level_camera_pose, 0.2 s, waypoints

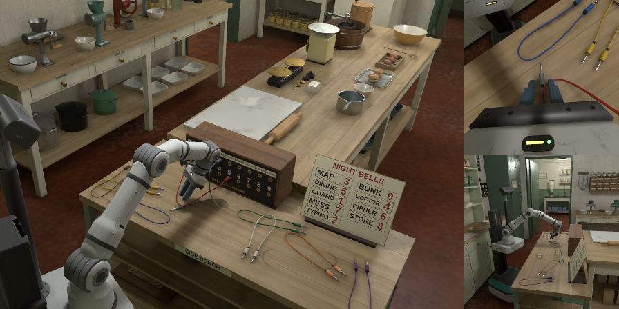R -131 1231 1590, -45 86 -23, -45 0 89, 27. Base. Camera 1297, 3 54 84, 100 -6 0
R467808647455586477455500589027 B500500500

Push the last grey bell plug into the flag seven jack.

R467809648455586477455500590027
